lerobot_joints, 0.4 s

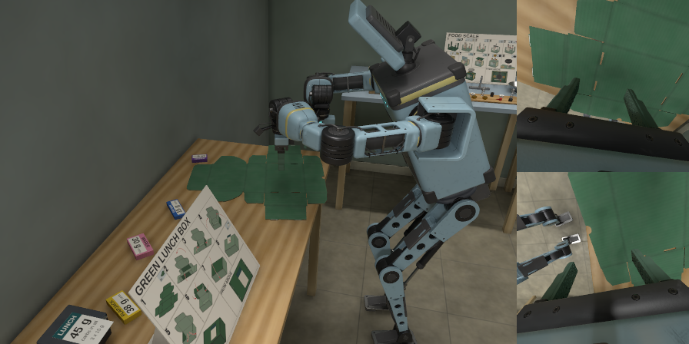R joints 103 24 -76 119 82 -100 6, 389 -45 123, 2 6 -100, 100 -6 1, 90. L joints 116 25 -89 89 90 -92 65, 536 102 129, 0 0 -100, 1 -100 0, 74. Torso joints 414. Base. Camera 550 1523 904, 4 -87 -50, -100 -4 -2
{"right_j1.pos": 102.6, "right_j2.pos": 23.6, "right_j3.pos": -75.5, "right_j4.pos": 119.0, "right_j5.pos": 82.4, "right_j6.pos": -100.2, "right_j7.pos": 6.4, "right_grip.pos": 82, "left_j1.pos": 116.2, "left_j2.pos": 24.9, "left_j3.pos": -88.7, "left_j4.pos": 89.3, "left_j5.pos": 90.2, "left_j6.pos": -91.7, "left_j7.pos": 65.3, "left_grip.pos": 67, "t1.pos": 414.5, "forward.pos": 0.0, "left.pos": 0.0, "turn_left.pos": 0.0}

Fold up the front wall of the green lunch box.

{"right_j1.pos": 107.5, "right_j2.pos": 21.0, "right_j3.pos": -81.9, "right_j4.pos": 118.7, "right_j5.pos": 82.3, "right_j6.pos": -98.6, "right_j7.pos": 5.2, "right_grip.pos": 82, "left_j1.pos": 115.6, "left_j2.pos": 24.3, "left_j3.pos": -89.3, "left_j4.pos": 88.7, "left_j5.pos": 89.4, "left_j6.pos": -91.1, "left_j7.pos": 65.1, "left_grip.pos": 67, "t1.pos": 415.2, "forward.pos": -0.1, "left.pos": 0.2, "turn_left.pos": 0.0}
